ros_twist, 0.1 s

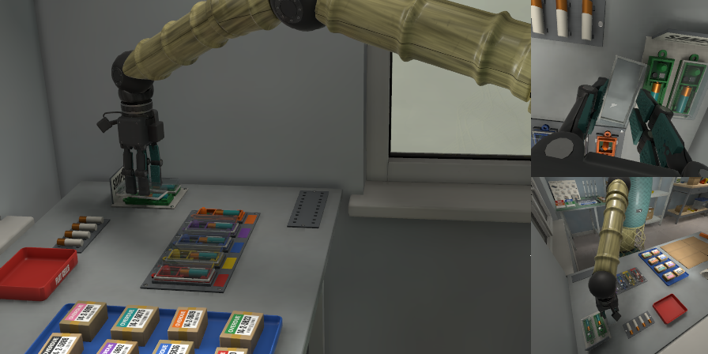R 983 -473 75, 0 0 -100, 1 -100 0, 42. Base. Camera 188 883 655, 34 -87 -35, -94 -35 -4

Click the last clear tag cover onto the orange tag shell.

twist: {linear: {x: -0.195, y: -0.018, z: 0.035}, angular: {x: 0.00, y: -0.01, z: 0.16}}
gripper: {position: 0.029}
cmd_vel: {linear: {x: 0.000, y: 0.000}, angular: {z: 0.00}}
